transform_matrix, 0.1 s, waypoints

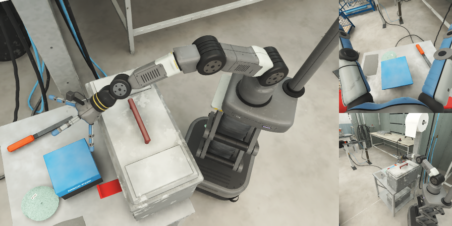R 467 -548 317, 62 -60 -51, -69 -9 -72, 126, tips 0 -103 101, 104 0 100, 0 104 100, -104 0 100. Camera 730 -141 1114, -48 -13 -87, -36 93 5
matrix: -0.384 -0.689 0.615 0.467 -0.797 -0.089 -0.597 -0.548 0.466 -0.720 -0.515 0.317; gripper: 0.126; thumb: 0.000 -0.103 0.101; index: 0.104 0.000 0.100; middle: 0.000 0.104 0.100; ring: -0.104 0.000 0.100

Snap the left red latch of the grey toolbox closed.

matrix: -0.374 -0.695 0.614 0.476 -0.799 -0.095 -0.594 -0.555 0.471 -0.712 -0.520 0.317; thumb: 0.000 -0.105 0.099; index: 0.105 0.000 0.099; middle: 0.000 0.108 0.095; ring: -0.105 0.000 0.099
